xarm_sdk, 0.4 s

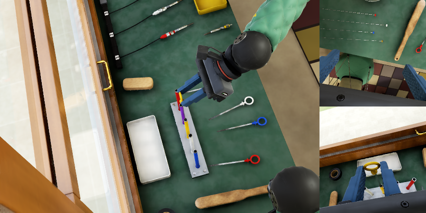R 793 -465 265, 80 0 -60, 0 -100 0, 27. L 677 -102 303, 0 0 -100, 0 -100 0, 110. Camera 856 86 1311, 0 -46 -89, -96 24 -13
right.set_servo_cartesian([793.2, -465.4, 264.7, -179.7, -53.3, -0.2])
right.set_gripper_position(206)
left.set_servo_cartesian([677.2, -101.5, 303.4, -179.8, 0.0, 0.0])
left.set_gripper_position(850)

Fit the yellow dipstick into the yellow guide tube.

right.set_servo_cartesian([792.9, -465.2, 247.2, -179.7, -53.2, -0.3])
right.set_gripper_position(4)
left.set_servo_cartesian([677.3, -101.8, 303.3, -179.8, 0.1, 0.0])
